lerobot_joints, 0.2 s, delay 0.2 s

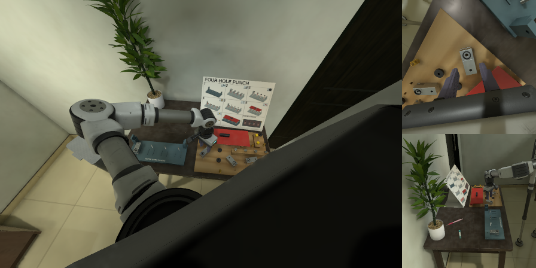R joints -21 98 111 122 93 68 -28, 561 -235 76, -1 1 -100, 95 32 -1, 41. Torso joints 669. Camera 236 -35 702, 53 -28 -80, -47 -88 0
{"j1.pos": -20.9, "j2.pos": 98.2, "j3.pos": 111.1, "j4.pos": 121.6, "j5.pos": 93.5, "j6.pos": 68.2, "j7.pos": -28.2, "grip.pos": 38, "t1.pos": 668.9}

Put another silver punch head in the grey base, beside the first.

{"j1.pos": -20.8, "j2.pos": 97.6, "j3.pos": 111.7, "j4.pos": 121.5, "j5.pos": 94.4, "j6.pos": 67.7, "j7.pos": -28.5, "grip.pos": 38, "t1.pos": 668.8}
